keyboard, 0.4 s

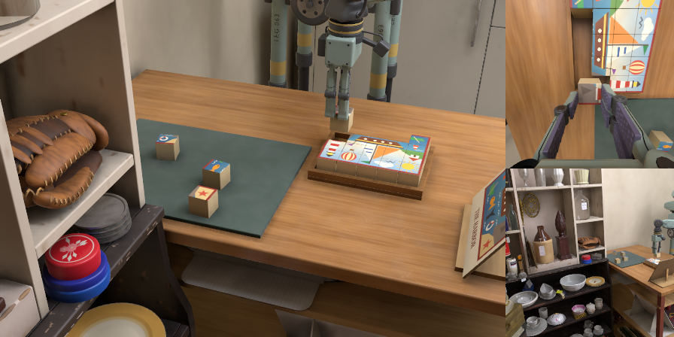R 167 553 1157, 0 100 0, -35 0 -94, 37. Base. Camera 657, 0 52 86, 100 1 0

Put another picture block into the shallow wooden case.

> d1 f16 s1 x5
